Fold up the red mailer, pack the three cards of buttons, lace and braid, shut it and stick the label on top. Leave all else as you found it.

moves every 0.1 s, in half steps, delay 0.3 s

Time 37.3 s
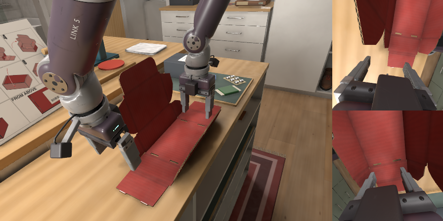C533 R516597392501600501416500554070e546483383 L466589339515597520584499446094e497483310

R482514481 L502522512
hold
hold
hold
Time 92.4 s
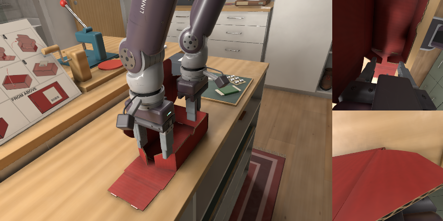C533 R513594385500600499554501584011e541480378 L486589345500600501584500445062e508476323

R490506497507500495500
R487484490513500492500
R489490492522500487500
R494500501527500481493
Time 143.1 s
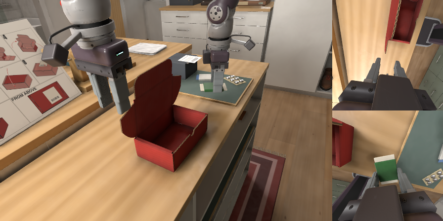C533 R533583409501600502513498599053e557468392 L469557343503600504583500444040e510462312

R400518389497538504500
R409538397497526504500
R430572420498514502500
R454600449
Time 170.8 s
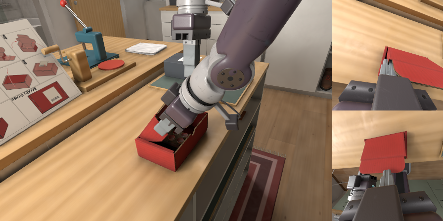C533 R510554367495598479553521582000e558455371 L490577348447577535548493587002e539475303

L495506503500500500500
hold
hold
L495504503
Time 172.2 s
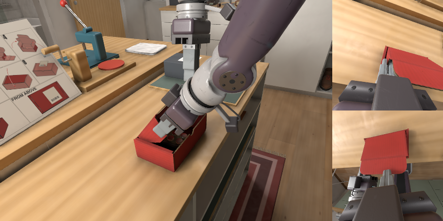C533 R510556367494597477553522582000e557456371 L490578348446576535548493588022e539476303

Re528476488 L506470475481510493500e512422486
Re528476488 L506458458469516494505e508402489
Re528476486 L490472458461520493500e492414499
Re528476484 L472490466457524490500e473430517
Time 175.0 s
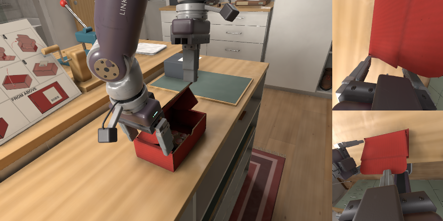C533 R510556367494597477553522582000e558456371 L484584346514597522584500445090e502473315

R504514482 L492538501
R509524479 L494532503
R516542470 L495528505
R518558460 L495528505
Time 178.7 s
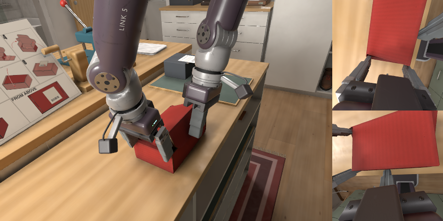C533 R511586354480597486552523582000e545470363 L484588345515596523584499446090e500477316

R472492498
R475490503
R479486505
R479484505
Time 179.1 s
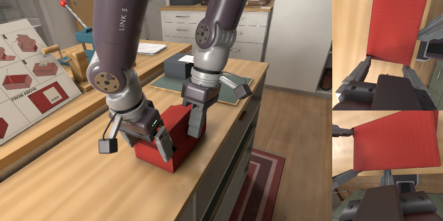C533 R510586353480597486552523583000e545470363 L484588345515596523584499446090e500477316

R479488505
R477494507
hold
R481498503
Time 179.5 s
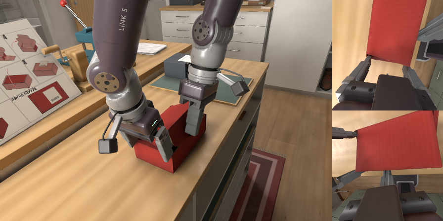C533 R509584354480597486552523582000e545468363 L484588345515596523584499446090e500477316

hold
hold
R484508502500500502500
R481516503501500504500
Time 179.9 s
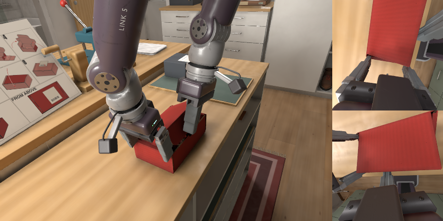C533 R508583354480597486552523582000e545468363 L484588345515596523584499446090e500477316

R481516503
R484514502
R486514502
R484514502
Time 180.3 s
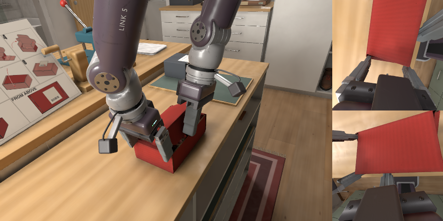C533 R507585354479597486551523583000e544470363 L484588345515596523584499446090e500477316

hold
R485508504
hold
hold
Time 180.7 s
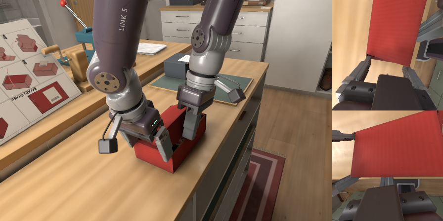C533 R507588354478597486551524583000e543472363 L484588345515596523584499446090e500477316

L496510501
L492488499498502502460
R486508502500502498500 L482458496502502500460
R488508500 L473430502506502497460
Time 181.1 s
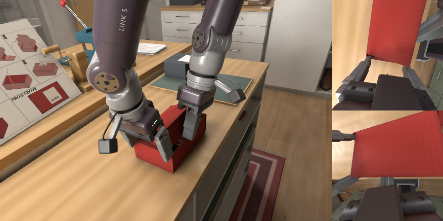C533 R507588354478596486551524583000e543472363 L484588345515596523584499446090e500477316

L475430523509500495460
L480442546509500495467
L499464566
L516486573503500496500
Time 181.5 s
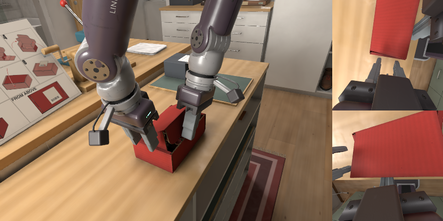C533 R507588355478597486552523582000e543472363 L481580344516596525584500445033e501471312

L520512547
L514532514
L515536494
L520530489
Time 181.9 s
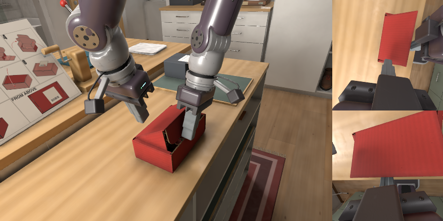C533 R507588355478597487552523582000e543472363 L482571355518594528584500446000e505469315

L524526485
L524524485
L516518490
L504508499
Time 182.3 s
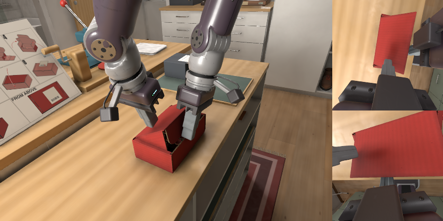C533 R507588355478597487552523582000e543472363 L486577355519594529584500446000e505471317

hold
hold
R490496499
R494486497
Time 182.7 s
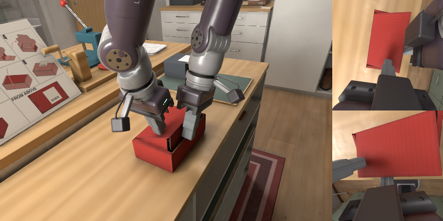C533 R507588355478597487552523582000e543472363 L490580352518594529584501446000e505470317

R503480490497498494500 L495508503
R516476484493498489500 L497514504
R536472487496498483500 L500524502
R555468497502500482510 L500528502
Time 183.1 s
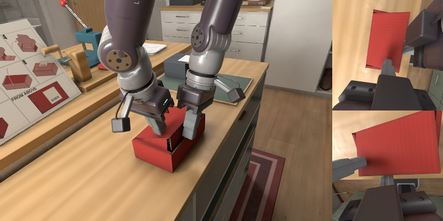C533 R507586354479597486552523582000e544470363 L490580352519594529584500446000e505470316

R565462525508500483500 L499528504
R570458552514500488510 L497524504
R569462574521500497500 L497522504
R564468577523502507500 L495518505
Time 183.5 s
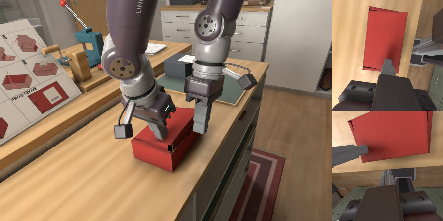C533 R516581352488598485553519583010e548464362 L491584352519594529584500446000e504472317

R540484550515502506500
L495506505
hold
R497504506502500498500
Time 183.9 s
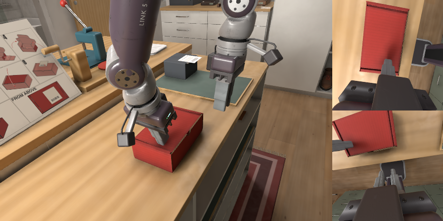C533 R530572365489599498554508584020e559453365 L491587352519594529584500446000e503475318

hold
hold
R471508549509486509510 L495502505
R446510587516474516500 L495496505
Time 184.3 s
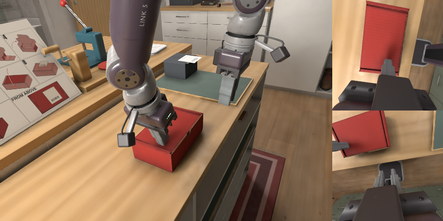C533 R532571367488599501554505584020e560452365 L491587352519594529584500446000e503475318

R440512599518470519500e528510528 L495492505e517468490
R447508594518472519500e552516521 L495490505e518466488
R457506591520472519500e562522517 L495490503e517470490
R461506592520472517500 L495490505500500502500
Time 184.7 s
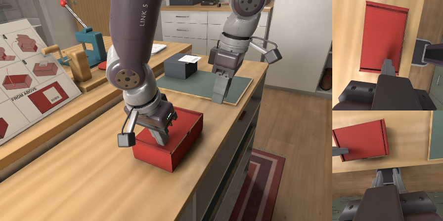C533 R527573375482598506546503589030e559455369 L491587351519594529584500446000e503475318

R459508609526468518500 L489490505495500503500
R458510631535462521500 L485492506494500503500
R466512647544456520500e587566516 L483492506494500503500e519472493
R481510649548456519500 L485492506493500505500
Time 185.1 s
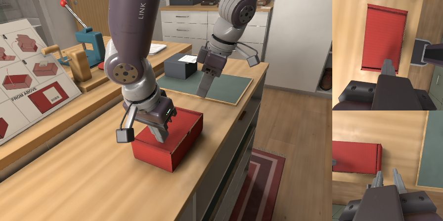C533 R519576392468594513526496596030e562463376 L491585351518594529584500446000e504473318

R498510647552458517500 L483490504491498505500
R510508645558460516500e576564517 L483490504491498505500e521468491
R525504641563462513500e565548527 L483490504491500505500
R540502635565466511500e557534538 L485492504491500505500
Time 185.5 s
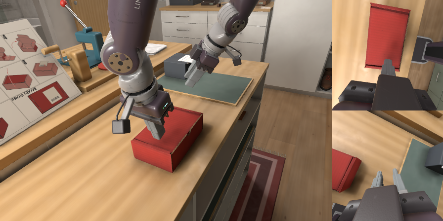C533 R512580420449583524499471596030e571478385 L489582352515596524584500446000e505471318

R553498624569470510500e557528542 L483492504491498505500
R566496610570474508500e556524544 L483492504493498505500
R576496595570478504500e560522547 L483492504493500505500
R578498579566482501500e563524543 L486492502493500505500
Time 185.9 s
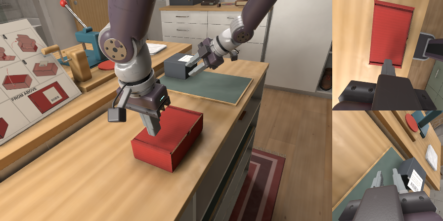C533 R519581451431561539477430568030e581495398 L486580351511598517585500447000e508470319

R555500552546488500500e553516524 L490496503
R525504524522496501500e536504501 L494502503498500500500e524472487
R507502509 Le517472490
hold
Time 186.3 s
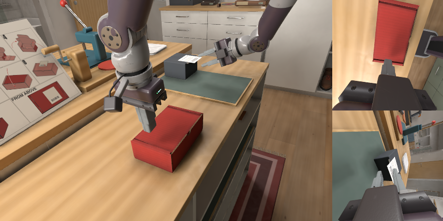C533 R532579467422540549471409529030e588501407 L484577352507599513585501447000e508469319

L494504501
hold
R495506505
R478508515502500500500
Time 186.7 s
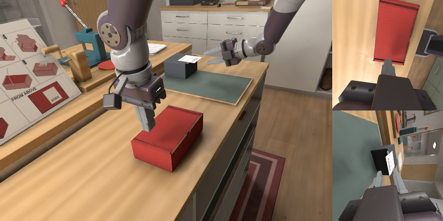C533 R536579470421534551471406519030e591503409 L484577352507599512585500447000e509469319

R458512527
R453512530
R460510527
R473508519
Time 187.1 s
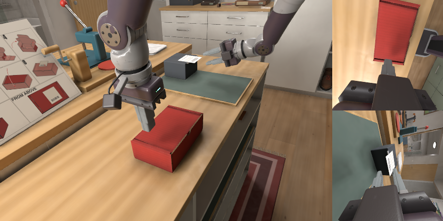C533 R535580471421534551472406519030e590504409 L484577352507599512585500447000e509469319

R486506510
R493504505
hold
R495504503
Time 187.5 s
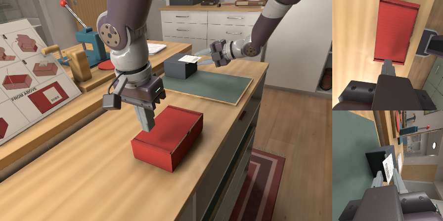C533 R527581476421534551472406518030e585509412 L484577352507599512585500447000e509469319

R495504503500500500470
hold
hold
hold
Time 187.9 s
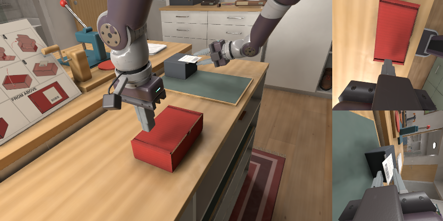C533 R526581477421534551472406518029e585509412 L484577352507599512585500447000e509469319

hold
hold
R502506498
R507502495
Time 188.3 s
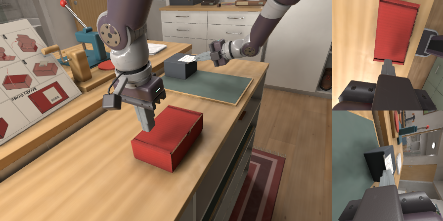C533 R526581477421533552472406518000e585509412 L484577352507599512585500447000e509469319

R516494490
R520486489500500498500
R525478483
R530472476
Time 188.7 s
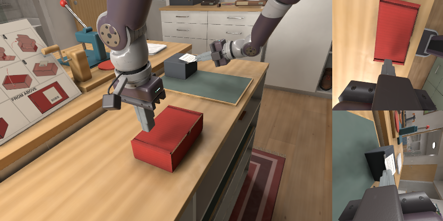C533 R528580475421533552472406518000e586507411 L484577352507599512585500447000e509469319

R533466452
R528468425e532420458 Le520470489
R506482400e511426461 Le520470489
R480496384502498502500e493442461 Le520470489
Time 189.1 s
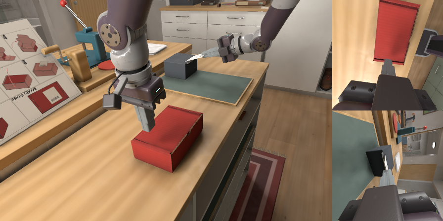C533 R534575471421534552472406518000e589501408 L484577352507599512585500447000e509469319

R466504380e481458459 Le520470489
R466506378502496502500e473466458 Le520470489
R469506377e468474453 Le522470489
R469506375e459482446 Le520470487
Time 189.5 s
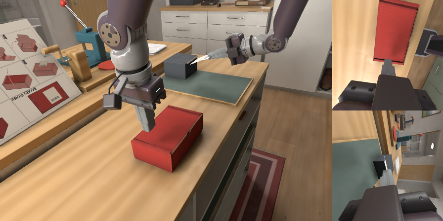C533 R535571448421533552472406518000e588490401 L484577352507599512585500447000e508469319

R467506374502498502500e453488433
R467506376e449494416 Le517470490
R467508376502496502500e441498401 Le518472488
R462510378e446500381
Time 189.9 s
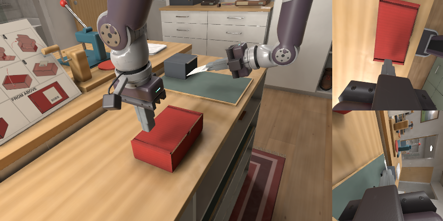C533 R530571422421532551473405517000e578486391 L484577352507599512585500447000e509469319

R450510382e458500367
R437510388
R428512395
R423516397
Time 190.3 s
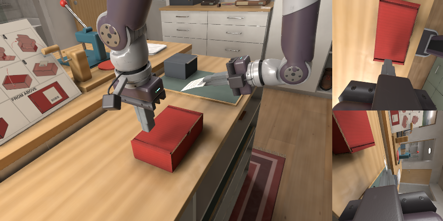C533 R523572396420531551473405516000e565487372 L483577352507599512585500447000e508469320

R425526403
R433532414
R457526446498498500500
R481516477
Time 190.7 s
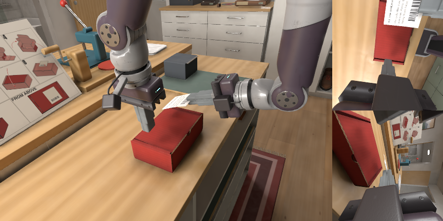C533 R508574374419530551474405515000e558489350 L483577351507599512585500447000e508469320

hold
hold
R498504502
hold
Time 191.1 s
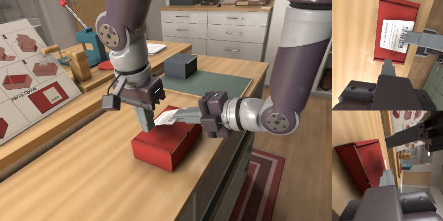C533 R501578364419530551474405516000e555494340 L483577351507599512585500447000e508469320

R496506501 L498504512
R492516503 L506510547505500497500
R489526505498500500500 L515518583509500495500
R489528507 L524530590507500495500
